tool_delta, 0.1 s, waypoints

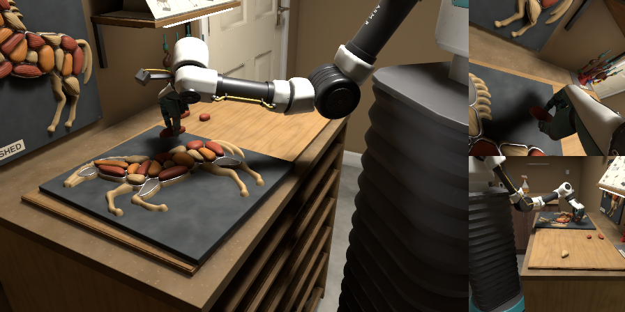R -159 403 892, 0 100 0, -51 0 86, 9, tips 15 30 124, 16 64 125, 7 45 63, -10 42 56, -22 42 51. Base. Camera 471, -1 47 88, 100 1 0

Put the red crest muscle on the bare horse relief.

R502499487500500479491t501511497i501490497m500500500r500500500l500500500 B500500500
